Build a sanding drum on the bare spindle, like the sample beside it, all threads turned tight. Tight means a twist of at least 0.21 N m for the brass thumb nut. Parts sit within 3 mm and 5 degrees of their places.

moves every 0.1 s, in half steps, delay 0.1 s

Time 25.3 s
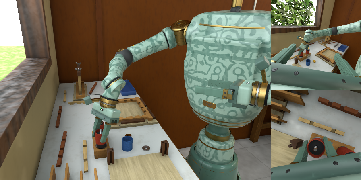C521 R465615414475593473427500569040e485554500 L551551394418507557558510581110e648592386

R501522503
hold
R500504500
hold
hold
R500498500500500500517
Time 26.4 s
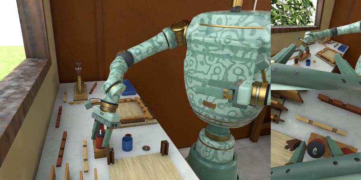C521 R465619414474593473427500569057e486556500 L551551394418507557558510581110e648592386

R504448501500492500500
R519430507500488500500
R534428511503486499500
R546452513503480499500
R555482514503472499500
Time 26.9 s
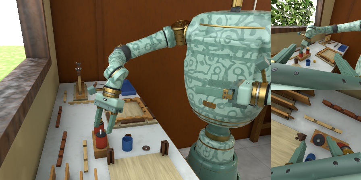C521 R470603415477593471421500561057e483549503 L551551394418507557558510581110e648592386

R560504518503468499500
R563514519503466499500
R575522521501466498500
R585528523501466498500
R583528524503466499500
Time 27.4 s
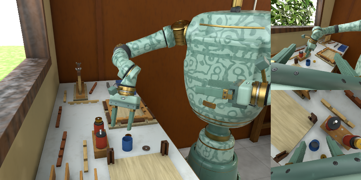C521 R488606420487594467406499534057e483550509 L551551393418507557558510581110e648592386

R573524521503466499500
R560522516501466498500
R549524512501468498500
R550538508503476499500
R552552502503486499500
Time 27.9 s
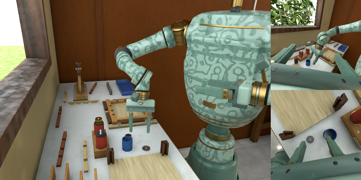C521 R506614425498594466400499504057e484553512 L551551394418507557558510581110e648592386

R537554497500492500500
R516546491500492500500
R505528493
hold
hold
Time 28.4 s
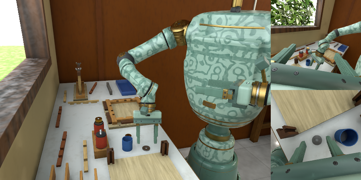C521 R512625423501595467400500496057e487560508 L551551393418507557558510581110e648592386

hold
hold
R500514496498500499500
R499528491
R499528491
R498520495
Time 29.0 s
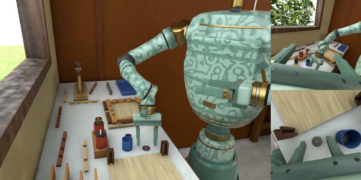C521 R512628423501594467400500496057e488561508 L551551394418507557558510581110e648592386

R501510498
hold
hold
hold
R500500500500500500460
R500500500500500500460
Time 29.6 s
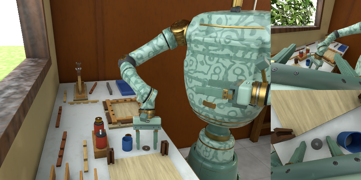C521 R512631422501594467400500496057e489563507 L551551393418507557558510581110e648592386

R500498500500500500460
R500498500500500500490
R497486501500502500490
R497462501500506500490
R487440500500510500500
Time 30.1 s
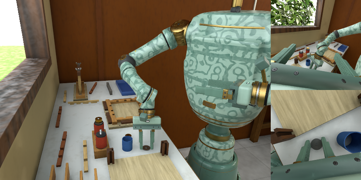C521 R512630422501594467400500497032e489562507 L551551393418507557558510581110e648592386

R473426498500512500500
R462430499500516500500
R458448499500522500500
R456466499500528500500
R460476498500532500500
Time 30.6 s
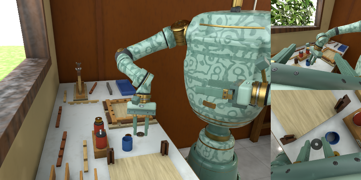C521 R504613421496594466401500511032e484554509 L551551394418507557558510581110e648592386

R456480497500534500500
R446480497502534501500
R439478499502532501500
R433474497500532500500
R430474498499534502500
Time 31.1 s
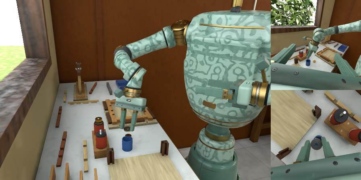C521 R490607421487594470409500541032e483551508 L551551393418507557558510581110e648592386

R430474498499534502500
R437476498500530500500
R448480498500526500500
R463484497499518502500
R485492501501508503500
